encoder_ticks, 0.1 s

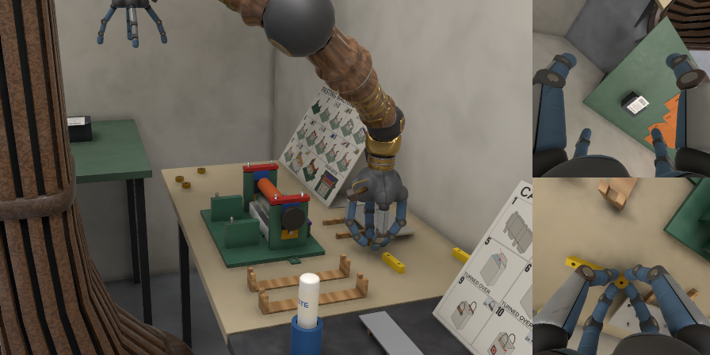R joints 53 69 -121 83 70 -59 -34, 646 -351 34, 0 0 -100, 26 97 0, 21, tips 0 -20 179, 21 0 178, 0 21 179, -20 0 178. L joints 14 93 100 130 -86 -80 -54, 205 660 383, 0 0 -100, 0 -100 0, 195, tips 0 110 179, 110 0 179, 0 -110 179, -110 0 179. Torso joints 546. Base. Camera 51 -1338 605, 30 89 -35, 95 -31 2
2655,2835,676,2992,2839,1379,1665,21,0,-20,179,21,0,178,0,21,179,-20,0,178,2208,3107,3189,3527,1073,1135,1432,195,0,110,179,110,0,179,0,-110,179,-110,0,179,546,0,0,2048

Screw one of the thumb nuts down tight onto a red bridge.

2680,2874,675,3074,2840,1357,1667,7,0,-12,174,10,-1,173,0,9,173,-10,0,173,2209,3106,3191,3527,1074,1135,1430,195,0,110,179,110,0,179,0,-110,179,-110,0,179,547,0,0,2048
